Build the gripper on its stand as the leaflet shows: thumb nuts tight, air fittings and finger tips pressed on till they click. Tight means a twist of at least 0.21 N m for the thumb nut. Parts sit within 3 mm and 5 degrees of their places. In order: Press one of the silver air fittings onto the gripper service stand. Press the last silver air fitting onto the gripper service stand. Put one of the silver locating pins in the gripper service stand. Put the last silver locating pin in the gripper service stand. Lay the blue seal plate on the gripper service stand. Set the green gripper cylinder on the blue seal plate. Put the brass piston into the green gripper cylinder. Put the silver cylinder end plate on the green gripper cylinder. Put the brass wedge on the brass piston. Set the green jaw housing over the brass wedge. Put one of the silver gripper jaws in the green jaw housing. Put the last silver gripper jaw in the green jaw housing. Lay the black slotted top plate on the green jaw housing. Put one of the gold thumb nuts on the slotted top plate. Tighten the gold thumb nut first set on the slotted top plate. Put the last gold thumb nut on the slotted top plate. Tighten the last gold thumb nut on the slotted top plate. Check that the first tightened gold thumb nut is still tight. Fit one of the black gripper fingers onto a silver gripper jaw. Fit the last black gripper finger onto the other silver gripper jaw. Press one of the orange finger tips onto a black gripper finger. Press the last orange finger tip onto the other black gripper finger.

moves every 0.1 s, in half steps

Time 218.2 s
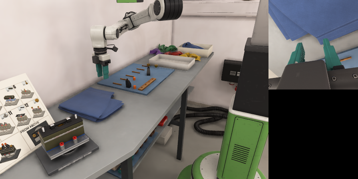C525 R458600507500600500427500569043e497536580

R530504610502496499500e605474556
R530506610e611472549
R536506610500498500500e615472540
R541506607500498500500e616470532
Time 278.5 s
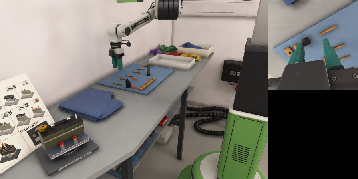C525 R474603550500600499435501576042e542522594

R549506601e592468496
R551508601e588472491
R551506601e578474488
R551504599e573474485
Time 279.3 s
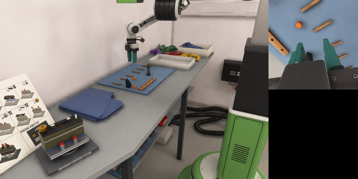C525 R496606593500600499435501576042e573512589

R551506599
R551506601e521488491
R551506601
R551506599
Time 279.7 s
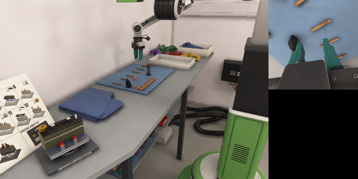C525 R507608614500600499435501576042e578510587

R551508599
R551506601e500510500
R551506599502498499500e493512504
R551508599e486514506
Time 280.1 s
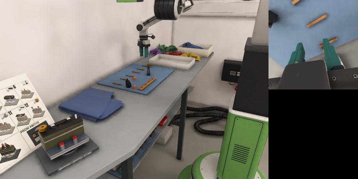C525 R518609636500600500434501575042e578513587

R549512594
R544520587
R534522565
R518524538
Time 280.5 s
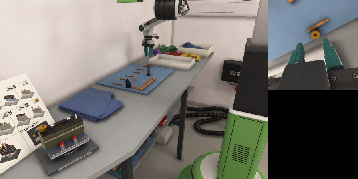C525 R527614652500600500434501575042e574519588

R506520516
R503510505
hold
hold
hold
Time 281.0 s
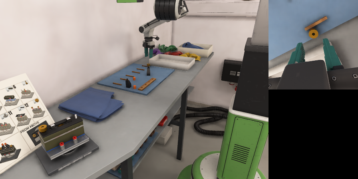C525 R527616653501600500434500575042e572522589

R500510500500502500500
R498522499
R498544499500504500500e485524502
R498558499e481534501
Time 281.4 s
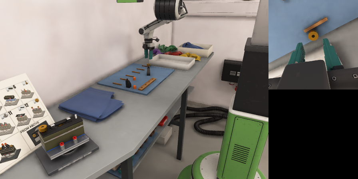C525 R527621653501600500435500576042e570525589

R498562499499504502500e482542499
R501554498e484536500
R500536500
R500522500
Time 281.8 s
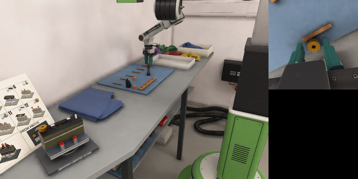C525 R527632653500600499437500577042e567532589

R500510500
hold
hold
R500498500501500498460
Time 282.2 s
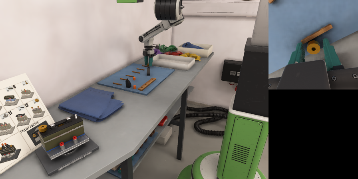C525 R527633653500600500437500578042e566533589

R500498500501500498460
R500500500500500500460
hold
hold
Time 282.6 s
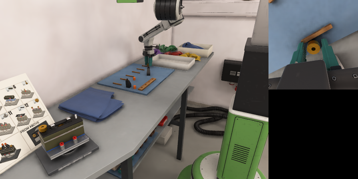C525 R527633653500600500437500578032e566533589

R500498500500500500464
hold
hold
hold
R500488500
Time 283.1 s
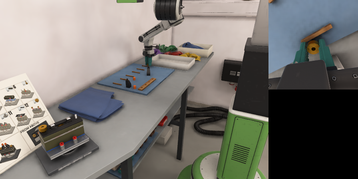C525 R527633653500600500437500577026e566533589

R500476500
R500458500
R500444500
R500430500
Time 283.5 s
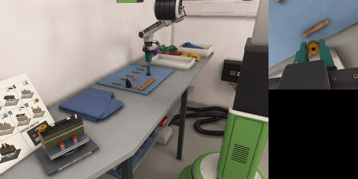C525 R527624653500600500437500577026e569528589

R501428498e516448502
R501442498
R500464500
R500484500
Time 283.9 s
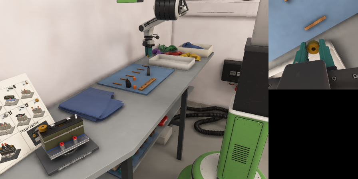C525 R527613653500600500437500578026e572520589

R500494500
hold
hold
R496490493
R491480481
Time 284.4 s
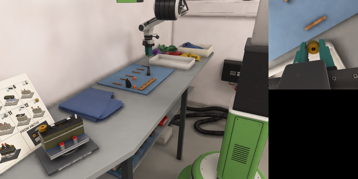C525 R527612653500600500437500577026e573519589

R477476454
R466480428e527468491
R456484411
R452488402e517468492
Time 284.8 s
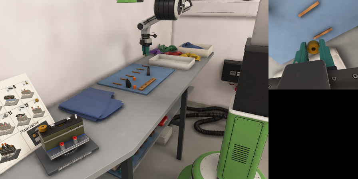C525 R520608639501600500437500578026e578513587

R447490398
R447490398
R449490399500498500500
R449490399e491488504
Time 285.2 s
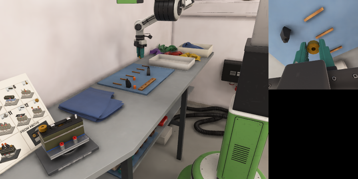C525 R509606618501600501436500577026e579509586

R447490398e486490506
R447492398498500501500e479498509
R447492398e472504511
R449490401e465504513
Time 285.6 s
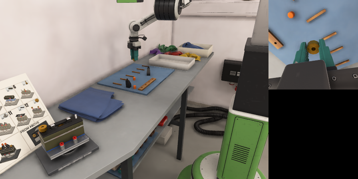C525 R498604596500600500436500577026e575508588

R449490399500498500500
R449492399
R447490398
R447490398
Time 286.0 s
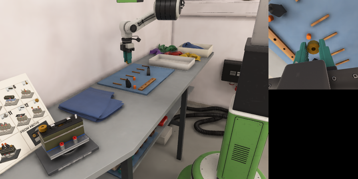C525 R486602575500600501436500577026e564511591

R449490399e424520518
R449490399e411520513
R450490397e404520509
R450490397
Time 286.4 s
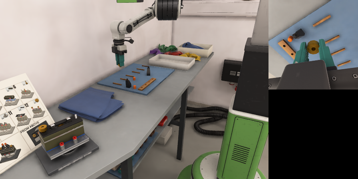C525 R475600553500600501436500577026e546516594

R454492396
R458490395
R461490394498498499500
R463490392
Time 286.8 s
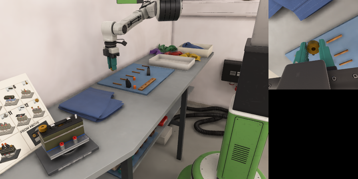C525 R466598530500600500435500576026e523522592

R468492391
R472490391e386518454
R477490390e387516444
R479490388e391516437
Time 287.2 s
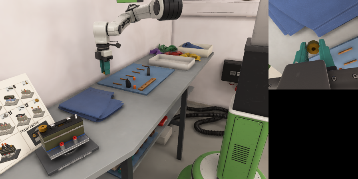C525 R459596507500600500435500576026e498526583

R479492388
R479490388
R479490388500498500500
R479492388
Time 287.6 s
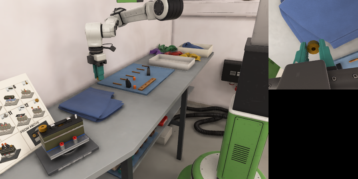C525 R455595483501600500435500576026e476530566

R479492388e420504405
R481492387e428502399
R481494389e438504396
R481496389e446504394
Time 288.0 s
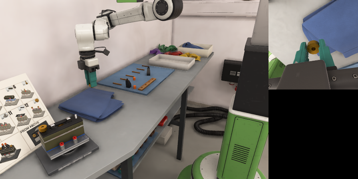C525 R451594459501600500434500575026e461531544

R481496389e455502394
R481496387e462502390
R481498387499498502500e470500392
R481500389e478500392
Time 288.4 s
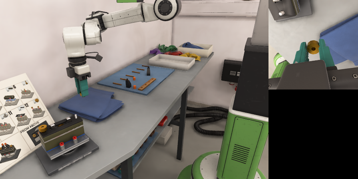C525 R446593435501600500434500575026e452531521

R483506398e487504399
R485514411e494506411
R489520441
R494520469
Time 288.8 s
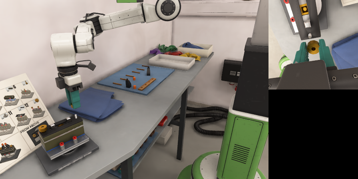C525 R443596416500600501434500575026e450532502

R497514489
R499504498
hold
hold
hold
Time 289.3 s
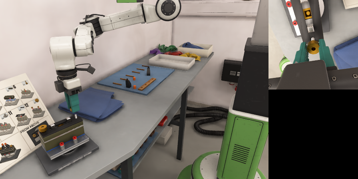C525 R443598415500600500434500575026e450533500

R502506501
R504512501501500498500
R504512501
R502510501
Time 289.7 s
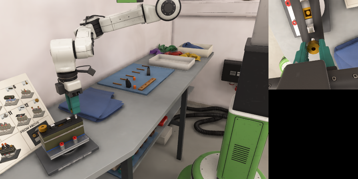C525 R443600415501600500434500575026e450535500

R502510501
R500512500
R500512500
R500512500
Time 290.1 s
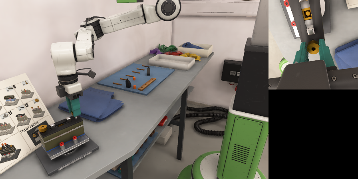C525 R443603415501600500434500575026e451536500

R500512500
R500512500
hold
hold
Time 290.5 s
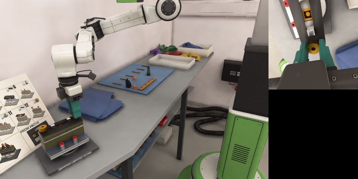C525 R444604415501600500434501575026e451537500

R499504502502528501500e501502498
R499504502502554501500
R500502500502566501500
R500502500500562500515
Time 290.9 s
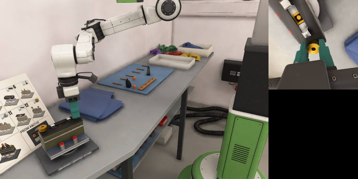C525 R444604415501600501465500594026e452539500

R500502500500540500508e502508501
hold
hold
hold
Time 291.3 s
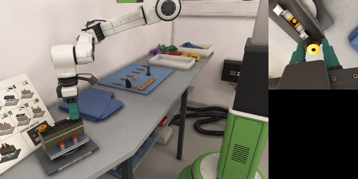C525 R443604415501600500476500597036e452540500

hold
hold
R502496501499500502500
R501492502499494502500
R499494502499456502500
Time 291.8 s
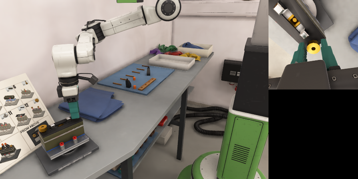C525 R444604415500600500475500597034e452540501

R498498499500416500500e494478498
R501498498500396500500
R500498500500392500500e494472500
R500500500500392500500
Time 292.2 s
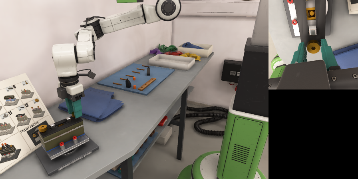C525 R443604415500600500419500558034e451535500

R500500500500392500500e494474498
R502500501500392500500
R500498500500392500500
R502498501500390500500e496476499
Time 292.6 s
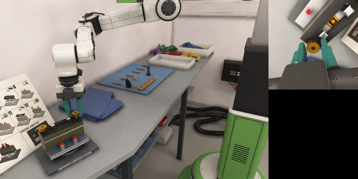C525 R443604415500600500402500483034e450531500

R500498500500390500500
R500498500500392500500
R500500500500392500500e497482495
R502500501500392500500
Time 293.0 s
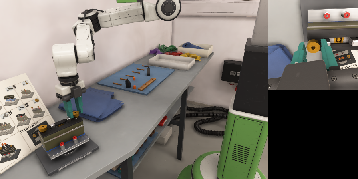C525 R443604415500600500444500417034e449526499

R502498501500392500500e498482493
R500500500500392500500
R500500500500392500500e499484498
R500500500500392500500
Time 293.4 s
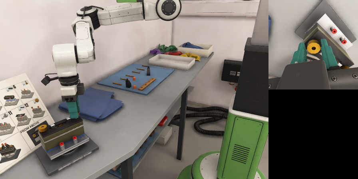C525 R444604415500600500521500402034e449523498

R500498500500392500500e499482498
R500500500500392500500
R500498500500398500500e499488496
R500498500500436500500
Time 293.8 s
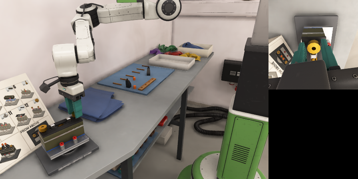C525 R443604415500600500584500445034e448520497

R500498500500476500500
hold
R502500501500500500467
hold
R500500500
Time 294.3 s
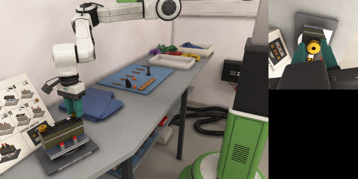C525 R444604415500600500589500454034e448520497

hold
hold
hold
R500498500500508500500
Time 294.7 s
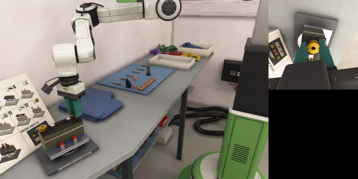C525 R444604415500600500589500454026e448520497

R500498500500544500500e500502500
R500500500500580500500
R500500500500600500500e501510504
R500500500500604500500
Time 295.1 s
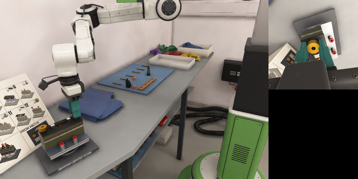C525 R444604415500600500548500412026e448521498

R500500500500604500500e501512504
R499500502500604500500
R499500502500604500500e501512504
R499500502500604500500
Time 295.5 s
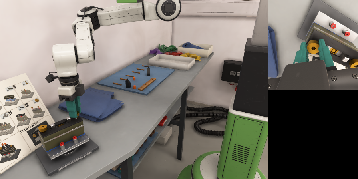C525 R444604415500600500474500403026e449524499

R500500500500604500500
R500500500500604500500e502516501
R499500502500604500500
R499500502500604500500
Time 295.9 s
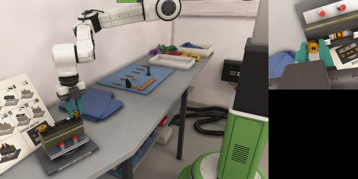C525 R444604415500600500414500448026e449528499

R499500502500604500500e503516505
R499500502500602500500
R499500502500602500500
R499500502500604500500e504520501
